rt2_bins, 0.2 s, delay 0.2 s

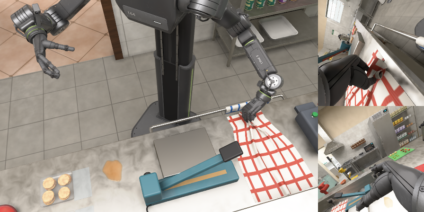R 475 -69 1342, -23 91 -35, 97 24 -3, 81, tips 13 -10 103, 18 89 104, 3 90 105, -11 90 102, -24 88 86. L 102 492 894, 26 25 -93, -76 65 -4, 0, tips 12 -33 102, 14 -46 104, 5 -38 52, -8 -36 47, -18 -35 43. Camera 814 499 1918, -47 -32 -82, -50 86 -5

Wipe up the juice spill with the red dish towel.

0 128 128 128 128 128 128 0 128 128 128 128 128 128 128 128 128 128 128 128 128 128 128 131 128 145 127 126 132 255 128 129 128 128 127 128 128 128 129 128 128 129 128 129 129
